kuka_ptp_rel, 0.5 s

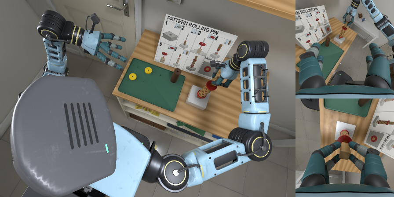R joints 84 54 -67 83 85 -107 13, 527 -330 281, 0 2 -100, 97 24 0, 17, tips 18 -16 131, 19 17 131, -19 17 131, -19 -17 131. L joints 37 32 0 139 -89 92 -67, 373 85 429, 30 -84 -44, -80 -47 36, 112, tips 19 66 131, 19 -66 131, -19 -66 131, -19 66 131. Torso joints 812. Base. Camera 98 -128 894, 31 9 -95, 41 -91 4

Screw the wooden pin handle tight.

R: PTP_REL {A1 0.92, A2 0.27, A3 -1.39, A4 0.07, A5 0.59, A6 0.43, A7 -59.01}
R: GRIP(16.6)
L: PTP_REL {A1 0.20, A2 0.01, A3 -0.04, A4 -0.04, A5 0.05, A6 0.03, A7 0.12}
